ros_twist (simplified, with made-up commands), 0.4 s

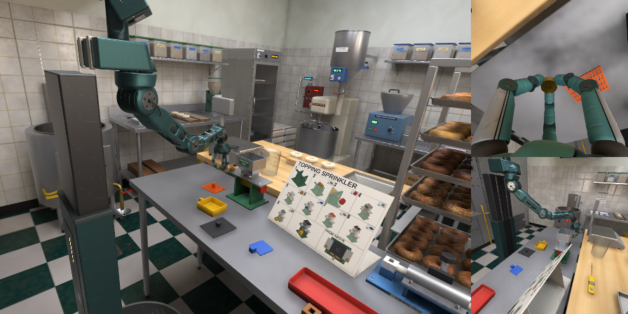R 644 205 82, 0 0 -100, -86 -51 0, 21, tips 0 -19 152, 16 9 152, -17 10 152. Base. Camera -288 -886 634, 65 69 -32, 74 -67 6

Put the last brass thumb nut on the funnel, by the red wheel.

twist: {linear: {x: 0.000, y: 0.000, z: 0.082}, angular: {x: 0.00, y: 0.00, z: 0.00}}
gripper: {position: 0.006}
thumb: {thumb_x: 0.000, thumb_y: 0.000, thumb_z: 0.000}
index: {index_x: 0.003, index_y: -0.002, index_z: 0.002}
middle: {middle_x: 0.000, middle_y: 0.000, middle_z: 0.000}
cmd_vel: {linear: {x: 0.000, y: 0.000}, angular: {z: 0.000}}
